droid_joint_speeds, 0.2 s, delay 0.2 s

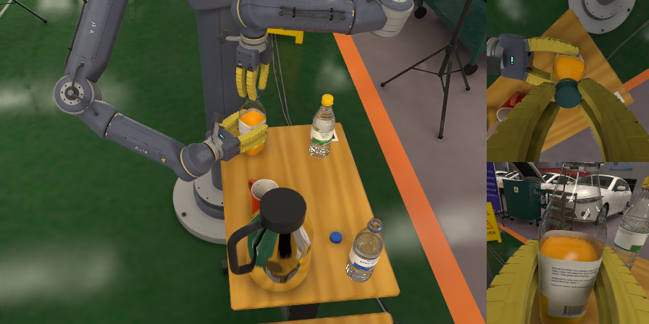R joints 39 39 -75 88 -51 73 -131, 406 -38 853, -37 93 -3, 93 37 0, 63. L joints 76 11 -85 118 -143 122 103, 410 -48 977, 0 -1 -100, -64 77 0, 27. Camera 1293 -417 1731, -63 24 -74, 37 93 -1

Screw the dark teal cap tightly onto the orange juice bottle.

[0.00, 0.00, 0.00, 0.00, 0.00, 0.00, 0.00, 0.51, 0.23, 0.01, -0.25, 0.00, 0.35, -0.44, -1.45, 0.78]
